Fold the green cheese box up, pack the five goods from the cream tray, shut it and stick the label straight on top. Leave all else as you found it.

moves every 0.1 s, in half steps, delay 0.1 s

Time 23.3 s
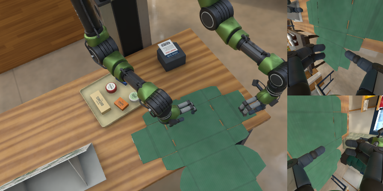C558 R522752383571564529560424524045t500468630i512531631m488531631e438700438 L581752381438574474568567528044t500531630i512470631m488470631e553685461

R499552502e503554497 L499552502e502552496
R497552501e502554496 L499552502e502552496
R497544501e502554496 L499544502e501552498
R497532501e502544496 L497530501e501544498
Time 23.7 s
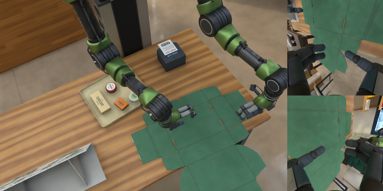C558 R522761383571565529560424524045t500468630i512531631m488531631e438709438 L581761381438574474568567528044t500531630i512470631m488470631e553694461

hold
R499504502
hold
hold
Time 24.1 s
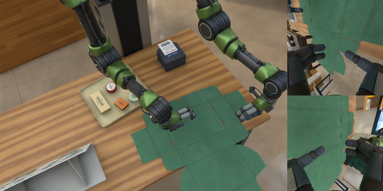C558 R522763383571565529560424524045t500468630i512531631m488531631e438715438 L581764381438574474569567528044t500531630i512470631m488470631e553700461

R508514501 L505514504
R516530503 L513532506
R524552504 L518556508500502500500
R524564504 L520568509
R518560504 L515562506
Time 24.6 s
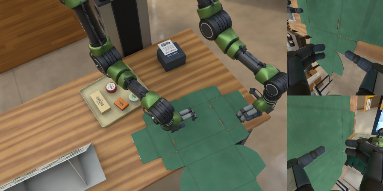C558 R525767384571564529560424525045t500468630i512531631m488531631e439714437 L582768382438574475568567528044t500531630i512470631m488470631e555698460

R509546504 L507546505
R501536503498502499500 L501524503
R497532503 L498510504
R497528501
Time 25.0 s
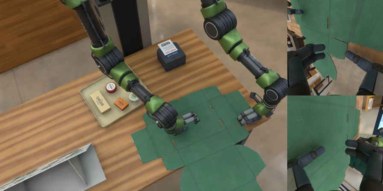C558 R527776384571564529560424524045t500468630i512531631m488531631e441714435 L584777382437574475568567528044t500531630i512470631m488470631e558695457

R497526501
R499518502
R499518502
Rt500497501
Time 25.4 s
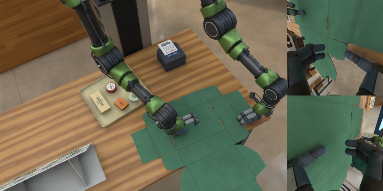C558 R527779384570565527561424525043t500471629i512531631m488531631e441714435 L584777383438574475569567528044t500531630i512470631m488470631e558695457

Rt500496501
hold
Rt500494502
Rt500493502
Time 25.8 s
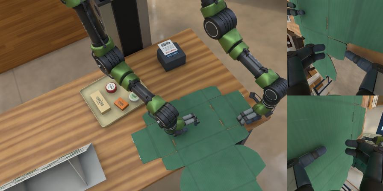C558 R527780384569567527562426525042t500472628i512531631m488531631e442713435 L584778383438574475569567528044t500531630i512470631m488470631e558695457

L498500499
Rt500492503 L499500497
Rt500491503 L500500496
hold
Rt500490503
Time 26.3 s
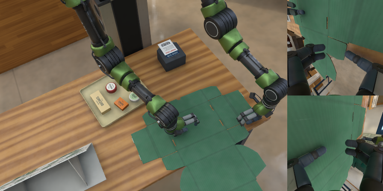C558 R527780384569567527562426525042t500472628i512531631m488531631e442713435 L584778382438574475569567528044t500531630i512470631m488470631e558694456

hold
Rt500489503
Rt500488504
L498506499
R497516501t500488504 L499520497
Rt500487504 L495524496
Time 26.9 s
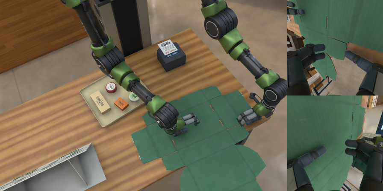C558 R527780384569567527562426525043t500471629i512531631m488531631e442713435 L584778382438574475569567528044t500531630i512470631m488470631e559694456

L487520494
Rt500486504 L484512493
L482506492
Rt500485504 L485504494
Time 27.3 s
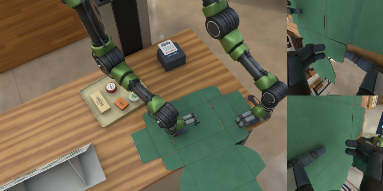C558 R527780384569567527562426525043t500471629i512531631m488531631e442713435 L583781381438574475569567528043t500530629i512470631m488470631e559692454

L489502495t500502501
Rt500484504 L493500497
L493496497t500502501
Rt500484504 L495486498
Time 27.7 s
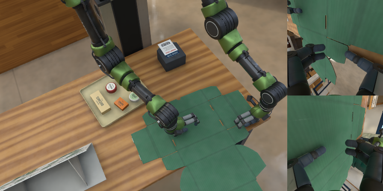C558 R527780384569567527562426525044t500470629i512531631m488531631e442713435 L582781381438575475569567528044t500531629i512470631m488470631e558692454

R497518503 L495474498
Rt500483504 L490462498
R497518503 L485450495
L475444491t500498500
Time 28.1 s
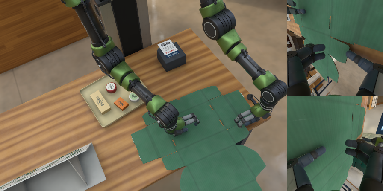C558 R527779384569567527562426525044t500470629i512531631m488531631e442713435 L581777381438574475569567528047t500534630i512470631m488470631e557695456

Rt500482504 L466440487t500497500
L453442482t500496500
L441448476
L429458473t500496500
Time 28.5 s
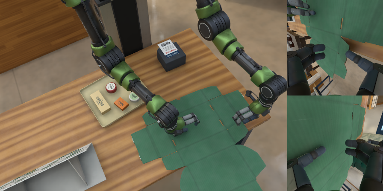C558 R527779384569567527562426525044t500469629i512531631m488531631e442713435 L577767379439575475569566528046t500532630i512470631m488470631e553699459

Rt500482504 L420472469t500498500
L414488467
L414504467t500502501
L416520468
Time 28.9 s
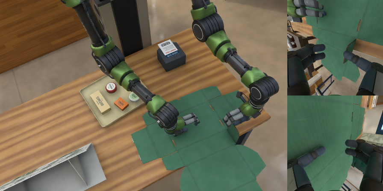C558 R527779384569567527562426525044t500469629i512531631m488531631e442713435 L564762374438575475569566528041t500527628i512470631m488470631e547701459

Rt500481504 L421536470t500504502
L431550472t500505502
L442562477t500506502
L456568481
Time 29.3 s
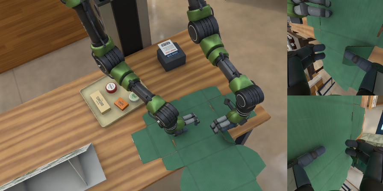C558 R527779384569567527562426525045t500469629i512531631m488531631e442713435 L552767369438574475569567528044t500531630i512470631m488470631e542701457

L467572486t500503500
L480560491
Rt500480503 L489538495
hold
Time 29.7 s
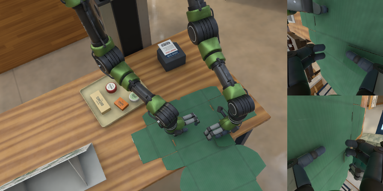C558 R527779384569567527562426525045t500469629i512531631m488531631e442713435 L547778367438574475569567528045t500532629i512470631m488470631e541699453

Lt500502502
Lt500503502
hold
L496504498t500505503
L504482500
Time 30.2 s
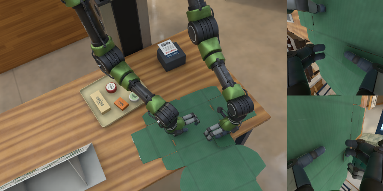C558 R528779384570567527562425525045t500468629i512531631m488531631e442713435 L547778367439575475569566528043t500530628i512470631m488470631e541698452

Rt500481504 L518454504
L545418513t500504502
L570396530
L585404561t500499500
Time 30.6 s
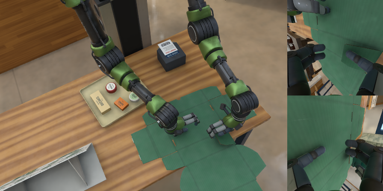C558 R528779384570567527562425525045t500469629i512531631m488531631e442713435 L551770368438574475569567528047t500534631i512470631m488470631e541700455

L588430593t500498499
L571466627t500497499
Rt500480504 L551494649t500498499
L531514664
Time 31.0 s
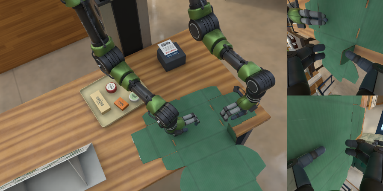C558 R528779384569567527562426525045t500469629i512531631m488531631e442713435 L565759383438574474569567528045t500532630i512470631m488470631e544705465

L518526669
L503538669
L492550663
L484562648
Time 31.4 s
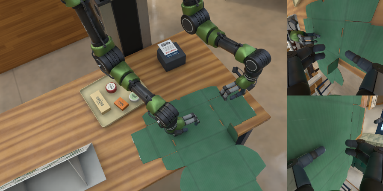C558 R528779384570567527562425525045t500469629i512531631m488531631e442713435 L568764411438574474569567528045t500532630i512470631m488470631e537714485

L482568625
L482564586
L488554547
L491548516
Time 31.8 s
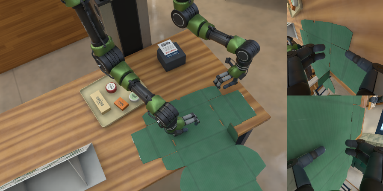C558 R528779384570567527562425525045t500468629i512531631m488531631e442713435 L565774431438574474569567527045t500532630i512470631m488470631e527717500

L493544501
L489532495
L485520494
L482510492
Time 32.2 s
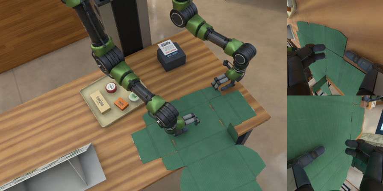C558 R528779384570567527562425525045t500468629i512531631m488531631e442713435 L564781432438574475569567528045t500532630i512470631m488470631e526717501

L482506492
hold
L492500494
L493498495t500502501
